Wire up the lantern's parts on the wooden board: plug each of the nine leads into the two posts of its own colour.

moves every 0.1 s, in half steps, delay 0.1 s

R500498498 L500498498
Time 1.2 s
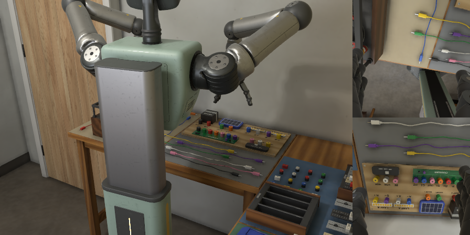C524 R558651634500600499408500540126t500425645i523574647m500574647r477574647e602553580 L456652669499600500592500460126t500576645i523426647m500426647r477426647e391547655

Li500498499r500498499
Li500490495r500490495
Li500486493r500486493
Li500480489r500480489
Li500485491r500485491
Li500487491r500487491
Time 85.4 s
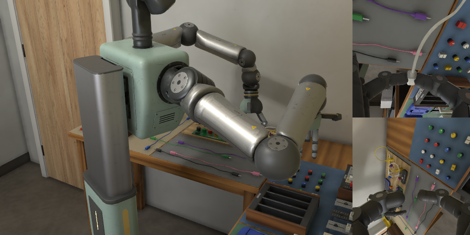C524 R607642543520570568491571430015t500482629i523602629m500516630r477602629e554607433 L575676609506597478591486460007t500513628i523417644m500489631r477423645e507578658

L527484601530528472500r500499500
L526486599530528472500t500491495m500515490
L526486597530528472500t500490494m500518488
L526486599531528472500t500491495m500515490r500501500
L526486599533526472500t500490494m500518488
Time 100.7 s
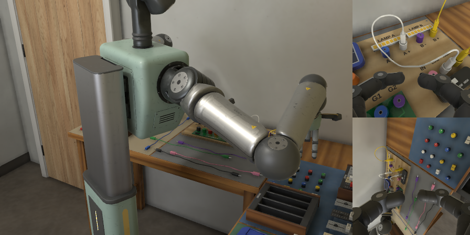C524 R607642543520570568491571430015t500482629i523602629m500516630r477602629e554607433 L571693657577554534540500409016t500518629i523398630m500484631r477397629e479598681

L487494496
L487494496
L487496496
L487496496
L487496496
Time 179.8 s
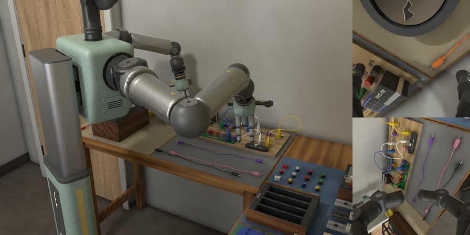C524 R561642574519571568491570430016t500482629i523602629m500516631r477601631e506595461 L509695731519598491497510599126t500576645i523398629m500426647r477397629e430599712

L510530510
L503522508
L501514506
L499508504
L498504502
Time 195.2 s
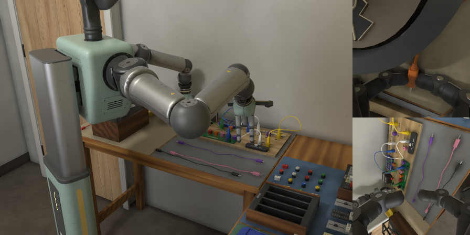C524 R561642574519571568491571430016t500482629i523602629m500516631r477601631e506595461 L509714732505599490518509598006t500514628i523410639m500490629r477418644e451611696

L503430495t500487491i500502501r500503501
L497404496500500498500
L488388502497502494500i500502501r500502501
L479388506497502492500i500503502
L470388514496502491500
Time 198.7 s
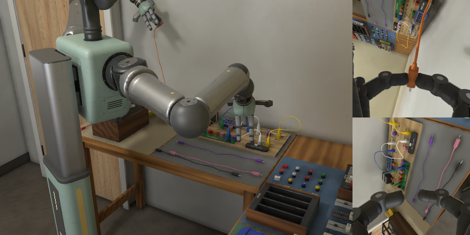C524 R561642574519571568491570430016t500482629i523602629m500516631r477601631e506595462 L475588743561570463535518592006t500514628i523415643m500490629r477422646e383553710

hold
hold
Li500502501
hold
hold
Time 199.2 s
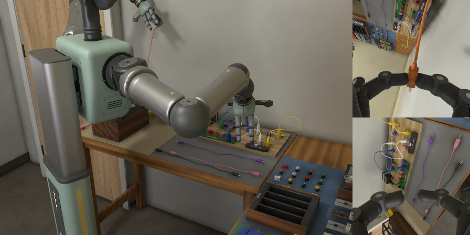C524 R561642574519571568491570430016t500482629i523602629m500516631r477601631e506595462 L475588743561570463535518592006t500514628i523416643m500490629r477422646e383553710

Li500503501
hold
hold
Li500503501
hold
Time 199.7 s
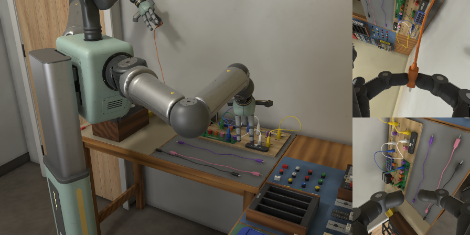C524 R561642574519571568491570430016t500482629i523602629m500516631r477601631e506595462 L475588743561570463535518592006t500514628i523420644m500490629r477422646e383553710

hold
hold
hold
hold
hold
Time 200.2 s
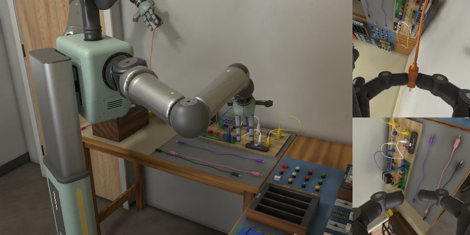C524 R561642574519571568491570430016t500482629i523602629m500516631r477601631e506595462 L475588743561570463535518592006t500514628i523421644m500490629r477422646e383553710

hold
hold
hold
hold
hold
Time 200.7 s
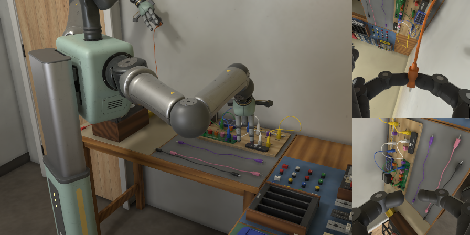C524 R561642574519571568491570430016t500482629i523602629m500516631r477601631e506595462 L475588743561570463535518592006t500514628i523421644m500490629r477422646e383553710

hold
hold
hold
hold
hold
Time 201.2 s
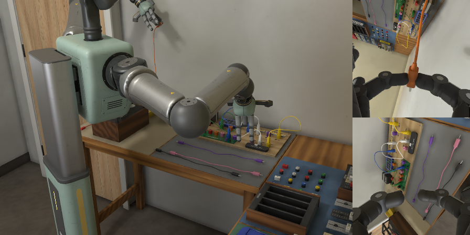C524 R561642574519571568491570430016t500482629i523602629m500516631r477601631e506595462 L475588743561570463535518592006t500514628i523421644m500490629r477422646e383553710

hold
hold
hold
hold
hold
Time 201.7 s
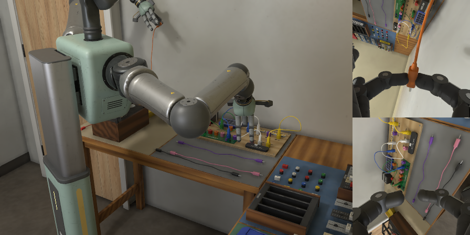C524 R561642574519571568491570430016t500482629i523602629m500516631r477601631e506595462 L475588743561570463535518592006t500514628i523421644m500490629r477422646e383553710

hold
hold
hold
hold
hold
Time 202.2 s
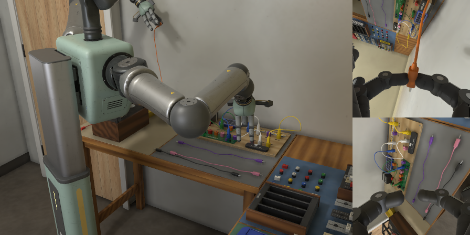C524 R561642574519571568491570430016t500482629i523602629m500516631r477601631e506595462 L475588743561570463535518592006t500514628i523421644m500490629r477422646e383553710

hold
hold
Lt500486490i500501501m500520488
hold
hold
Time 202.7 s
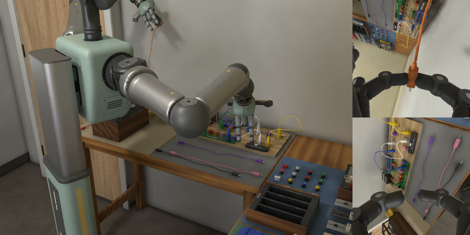C524 R561642574519571568491570430016t500482629i523602629m500516631r477601631e506595462 L475588743561570463535518592006t500514628i523422645m500490630r477422646e383553710

hold
hold
hold
hold
hold
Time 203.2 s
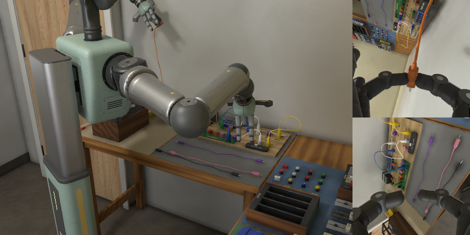C524 R561642574519571568491570430016t500482629i523602629m500516631r477601631e506595462 L475588743561570463535518592006t500514628i523422645m500490630r477422646e383553710

hold
hold
hold
hold
hold
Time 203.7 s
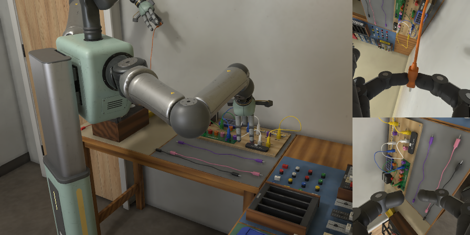C524 R561642574519571568491570430016t500482629i523602629m500516631r477601631e506595462 L475588743561570463535518592006t500514628i523422645m500490630r477422646e383553710

hold
hold
hold
hold
hold
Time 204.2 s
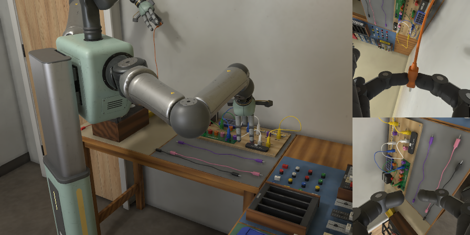C524 R561642574519571568491570430016t500482629i523602629m500516631r477601631e506595462 L475588743561570463535518592006t500514628i523422645m500490630r477422646e383553710

hold
hold
hold
hold
hold
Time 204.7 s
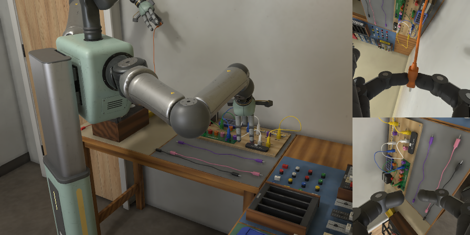C524 R561642574519571568491570430016t500482629i523602629m500516631r477601631e506595462 L475588743561570463535518592006t500514628i523422645m500490630r477422646e383553710

hold
hold
hold
hold
hold
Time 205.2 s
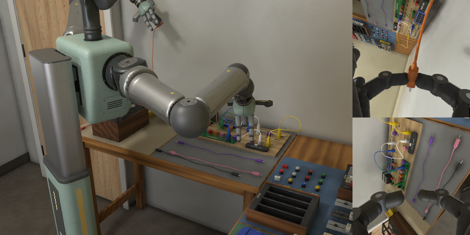C524 R561642574519571568491570430016t500482629i523602629m500516631r477601631e506595462 L475588743561570463535518592006t500514628i523422645m500490630r477422646e383553710

L510498486
L525498471
L544498453
L560498436
L570498424
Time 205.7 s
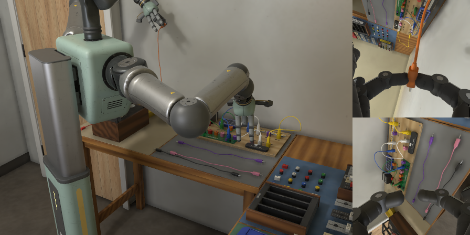C524 R561642574519571568491570430016t500482629i523602629m500516631r477601631e506595462 L485588733561570463535518592006t500514628i523422645m500490630r477422646e382556711

L568496418500500500500
L558496414
L546498404500500500500e505506503
L522500396e490508502
L497500395502502502500e482508501
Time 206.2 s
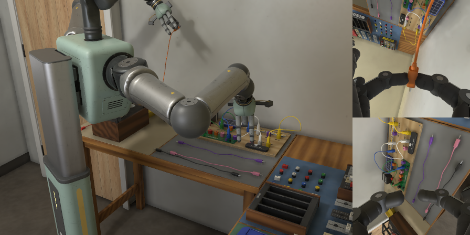C524 R561642574519571568491570430016t500482629i523602629m500516631r477601631e506595462 L499588709561571464534518592006t500514628i523422645m500490630r477422646e383559713

L475502397e471510499
L461504399503502504500
L455508400503502504500
L456512404503502504500
L458524406503504506500
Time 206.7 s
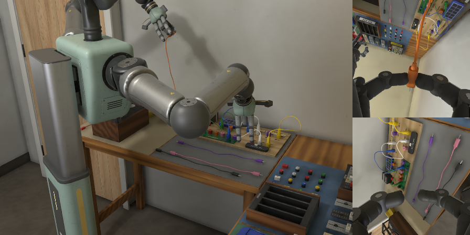C524 R561642574519571568491571430016t500482629i523602629m500516631r477601631e506595462 L490591681558573465535516592006t500514628i523422645m500490630r477422646e375562712

L463538411505506507500
L474558423508506511500
L484574434511506514500e527484501
L497586448511508516500e545478500
L506592456513510518500e564476503
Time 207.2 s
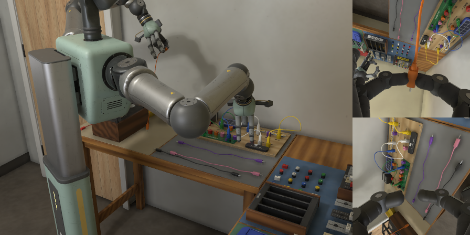C524 R561642574519571568491570430016t500482629i523602629m500516631r477601631e507595462 L485608662548582469538512592006t500514628i523422645m500490630r477422646e380560712

L515592461513510518500e584478501
L521590462513510518500e597478497
L529586460511508516500e608482490
L538584461511508516500e619488484
L545582459511508514500e626496475
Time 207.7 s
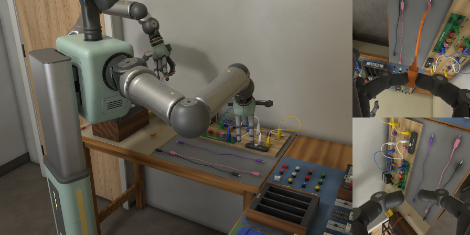C524 R561642574519571568491570430016t500482629i523602629m500516631r477601631e507595462 L491633651531592476545508589006t500514628i523422645m500490630r477422646e407554710

L551580458508508513500e624506469
L554578460508506511500e619514462
L554576460508506511500e616520454
L554578460506506511500e611528449
L554576462506506511500
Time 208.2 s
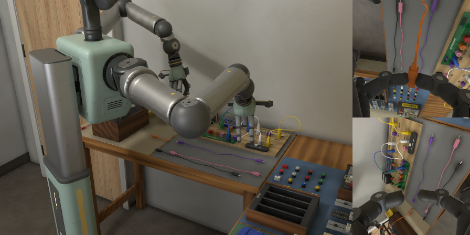C524 R561642574519571568491571430016t500482629i523602629m500516631r477601631e506595462 L506655640518597482550507586006t500514628i523422645m500490630r477422646e440558699

L554580462506506511500
L552580462506506509500
L550580464505504507500
L551582466505504507500
L549582467503504506500
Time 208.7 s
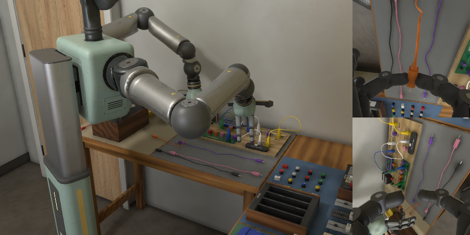C524 R561642574519571568491570430016t500482629i523602629m500516631r477601631e506595462 L522678630507599486554508584006t500514628i523422645m500490630r477422646e463572681

L547584467503504506500e558558426
L543588470503504506500e553562421
L540590472505502503500e543574425
L531586480502502502500e528584442
L520578488e515586461
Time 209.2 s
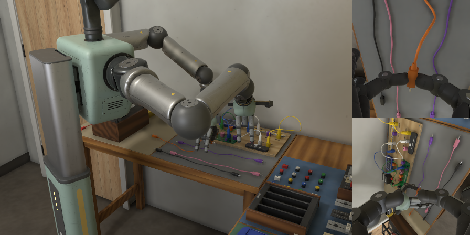C524 R561642573519571568491571430016t500482629i523602629m500516631r477601631e506595462 L533702622501599489556508582006t500514628i523422645m500490630r477422646e476591663

L508556497502500500500e506568475
L498536500
L496516501
hold
hold
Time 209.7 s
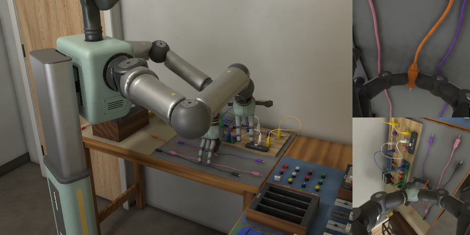C524 R561642574519571568491571430016t500482629i523602629m500516631r477601631e506595462 L535711621501599490556508582006t500514628i523422645m500490630r477422646e476601659

hold
hold
hold
L498496502
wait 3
L496500501
L496506501
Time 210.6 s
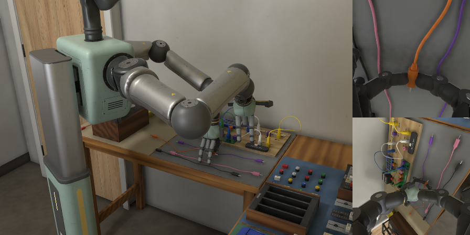C524 R561642574519571568491571430016t500482629i523602629m500516631r477601631e507595462 L535711621501599490556508582006t500514628i523422645m500490630r477423646e476601660

L498510500
L498510500
L498508500t500485491m500523484
L496496499
L496494499
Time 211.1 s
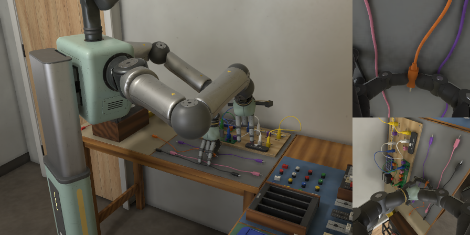C524 R561642574519570568491571430016t500482629i523602629m500516631r477601631e507595462 L535713622501599489556508582006t500514628i523421645m500490630r477422645e476602659

hold
hold
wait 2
Lt500486491i500500499m500523484r500499499
Lt500491494i500492496m500515490r500491495
L498496500t500499499i500484491m500502498r500481489
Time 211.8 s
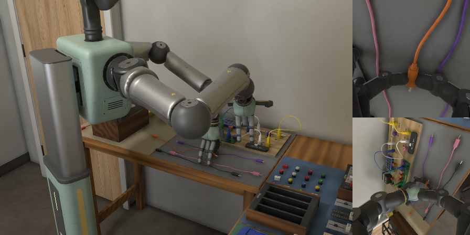C524 R561642574519571568491571430016t500482629i523602629m500516631r477601631e506595462 L535713621501599490556508582006t500513628i523421644m500490630r477421644e476602659

Lt500504501i500482489m500495501r500482489
L498486500t500504501i500487491m500494501r500487491
L496476501t500504500i500489491m500494500r500490492
L496462501t500503500m500497500
L496454501t500501500m500499500
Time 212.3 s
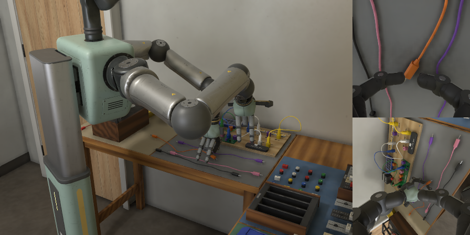C524 R561642574519570568491571430016t500482629i523602629m500516631r477601631e506595462 L535708621502599490556508582017t500518629i523400631m500483631r477398630e476599661

L498468500m500501500r500499499
L498488500
hold
hold
B496501500
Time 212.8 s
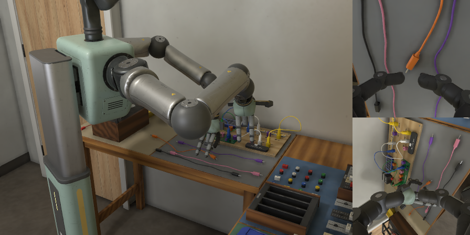C524 R561642574519570568491571430016t500482629i523602629m500516631r477601631e506595462 L535704621501599490556508582017t500518629i523398629m500484631r477397629e476596662

L496498501 B483504498
B468507496
B459510495
B459510496
B469507497
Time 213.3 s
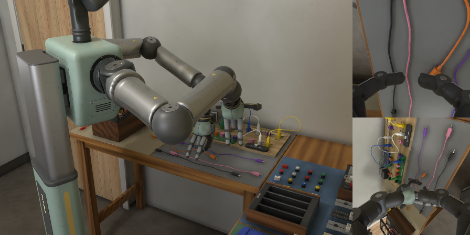C524 R545641565521570568490571430016t500482629i523602629m500516631r477601631e489595454 L519703613502599490557507582016t500518629i523398629m500484631r477397629e462596655

B486503499
L513508506498500502500
hold
hold
L490494500
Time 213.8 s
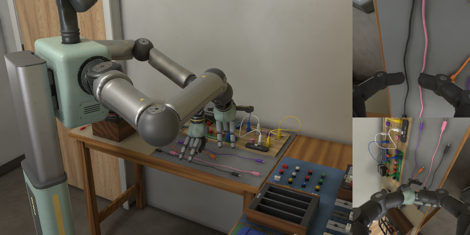C524 R545643565520571568489570430016t500482629i523602629m500516631r477601631e487595453 L519705613500599489557509582016t500518629i523398629m500484631r477397629e459596653

hold
hold
hold
hold
hold
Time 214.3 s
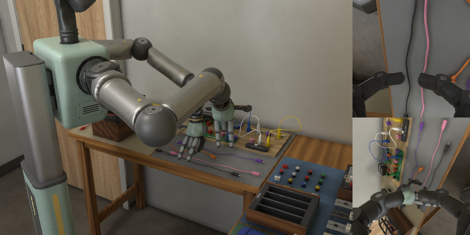C524 R543642564520570568490571430016t500482629i523602629m500516631r477601631e486595453 L517704612501599489557508582016t500518629i523398629m500484631r477397629e459596653

R486504515496500503500 L496478501
R473510529493500505500 L492452503500502498500
R459520552488502510500 L482426515501506494500
R450532574482504515500 L471408532504512489500
R442538586479504518500 L455412555505518485500
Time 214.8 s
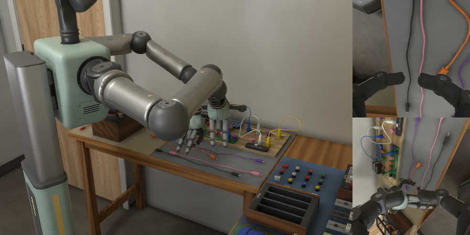C524 R535647574515578561483563424016t500482629i523602629m500516631r477601631e498591461 L514690615505599491561504579016t500518629i523398629m500484631r477397629e455586662

R441538588479504520500 L440428574505524483500
R439538588479506520500e594472615 L432438584507526482500e427436591
R440538586479506518500e584474627 L432442582509528482500e421438579
R440538584481506518500e571478635 L429444580509528484500
R438540584483508517500 L431446580510530486500
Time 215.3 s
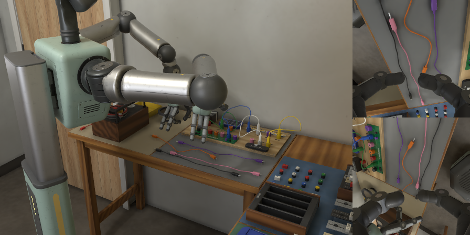C524 R520659598502589545470543415016t500482629i523602629m500516631r477601631e522585492 L498673637520598494578488561016t500518629i523398629m500484631r477397629e434569686

R439540586485510517500 L432446584512532486500
R437542589485510517500 L432446584511532484500
R437542589487508517500 L432446584511530482500e372472558
R439540586491508516500 L434446581513530481500
R440540584493510516500 L433446579514530479500
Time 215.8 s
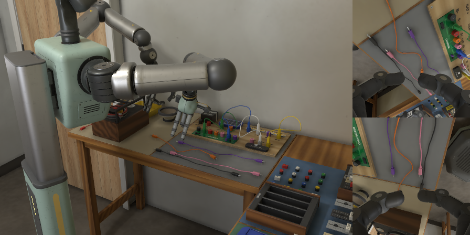C524 R503671621491594533457526414016t500482629i523602629m500516631r477601631e530587529 L480658660534594497589469534016t500518629i523398629m500484631r477397629e400561703

R438542584493510518500 L433448579514530477500
R440542584495508519500 L434448581516528475500
R440542584497508519500 L434448581517526472500
R442540582497508519500e474536590 L435450577517522470500
R445540579498508521500 L436452575517520469500
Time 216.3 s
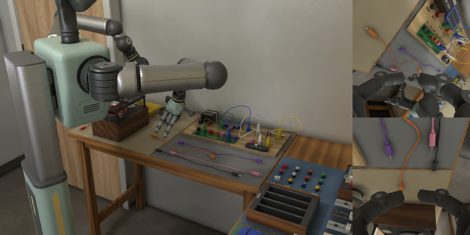C524 R487683645476593528446512417016t500482629i523602629m500516631r477601631e526597556 L463644682556583498583444505016t500518629i523398629m500484631r477397629e353575708

R447540579498508521500 L436452573518518466500
R447540577498506521500 L438452570518516464500
R445544579498506523500 L442454570518514466500e400622429
R447548577498506523500 L446460563515510471500e433600435
R455556563498504521500 L462470546510508478500
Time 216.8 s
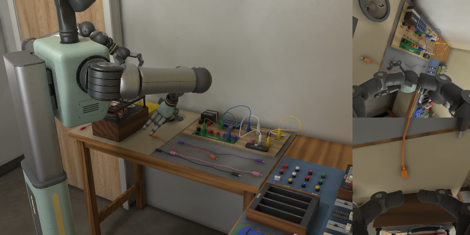C524 R471695667459587527440497420016t500482629i523602629m500516631r477601631e513609577 L448631701578562499561422485016t500518629i523398629m500484631r477397629e320607691

R467564545499502516500 L475482529508504486500
R484556525500502510500 L488488512
R497540507 L496494501502500498500
R502518498
hold
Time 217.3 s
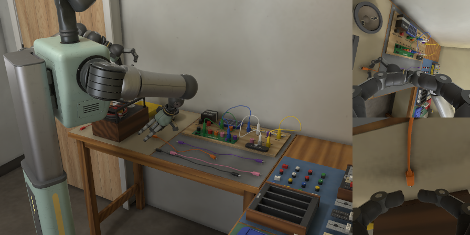C524 R467708674452583527440490421016t500482629i523602629m500516631r477601631e504618585 L444629706582557499556419481016t500518629i523398629m500484631r477397629e317611686

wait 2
R500498498
hold
L501496494
L502496491
hold
